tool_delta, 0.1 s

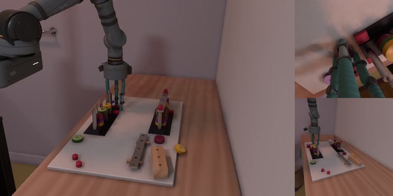R -124 477 1061, 0 100 1, 3 1 -100, 35. Base. Camera 504, 1 38 93, 100 -3 0

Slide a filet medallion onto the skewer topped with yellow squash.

R500500495500500500493 B500500500
